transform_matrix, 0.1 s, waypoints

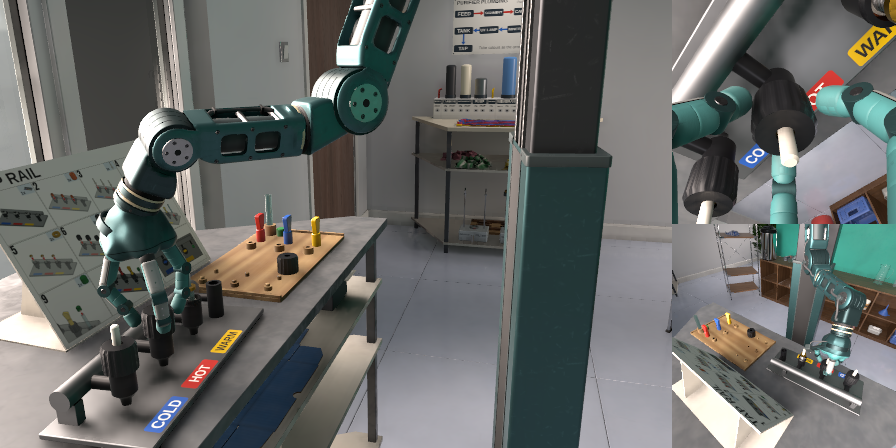R 424 261 98, -11 -2 -99, -98 -15 12, 49, tips 0 -33 152, 28 16 152, -28 16 153. Base. Camera 43 930 439, 18 -94 -29, -98 -18 -3
matrix: 0.146 -0.983 -0.115 0.424 -0.989 -0.145 -0.018 0.261 0.001 0.116 -0.993 0.098; gripper: 0.049; thumb: 0.000 -0.033 0.152; index: 0.028 0.016 0.152; middle: -0.028 0.016 0.153
base: 0.000 0.000 0.000

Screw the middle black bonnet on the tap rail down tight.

matrix: 0.402 -0.910 -0.099 0.425 -0.916 -0.399 -0.043 0.261 0.000 0.108 -0.994 0.098; gripper: 0.039; thumb: 0.000 -0.029 0.152; index: 0.024 0.014 0.152; middle: -0.023 0.013 0.153
